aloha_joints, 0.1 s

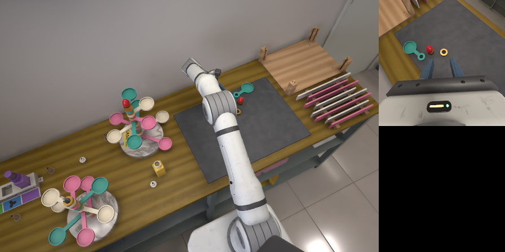R joints 8 62 61 -37 82 -50, 668 -221 144, -39 -55 -74, -82 57 1, 41. Torso joints 611. Base. Camera 33 199 1193, 46 -17 -87, -42 -91 -5
[0.140, 1.078, 1.063, -0.649, 1.434, -0.870, 0.37, 0.611, 0.000, 0.000, 0.000]

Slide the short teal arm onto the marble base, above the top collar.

[0.192, 1.132, 1.027, -0.766, 1.302, -1.000, 0.37, 0.611, 0.000, 0.000, 0.000]
